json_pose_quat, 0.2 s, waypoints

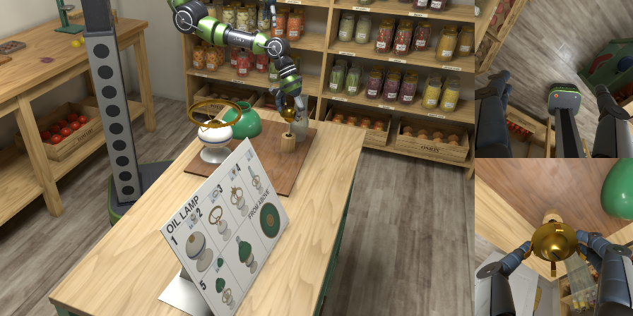R 537 -612 174, 8 4 -100, -34 94 1, 63, tips 0 -40 144, 12 41 147, -12 40 147. L 718 220 256, 4 0 -100, 0 -100 0, 126, tips 0 75 145, 12 -74 147, -12 -74 147. Base. Camera 44 -1837 886, 19 80 -57, 97 -23 0
{"right": {"position": [0.537, -0.612, 0.174], "rotation": [0.043, -0.171, 0.984, 0.015], "gripper": 0.063, "thumb": [0.000, -0.040, 0.144], "index": [0.012, 0.041, 0.147], "middle": [-0.012, 0.040, 0.147]}, "left": {"position": [0.718, 0.220, 0.256], "rotation": [0.001, -1.000, 0.000, -0.020], "gripper": 0.126, "thumb": [0.000, 0.075, 0.145], "index": [0.012, -0.074, 0.147], "middle": [-0.012, -0.074, 0.147]}, "base": [0.000, 0.000, 0.000]}

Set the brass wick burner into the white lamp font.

{"right": {"position": [0.518, -0.624, 0.197], "rotation": [0.039, -0.162, 0.986, 0.016], "gripper": 0.049, "thumb": [0.000, -0.003, 0.133], "index": [0.012, 0.011, 0.140], "middle": [-0.012, 0.010, 0.140]}, "left": {"rotation": [0.000, -1.000, 0.000, -0.021]}}
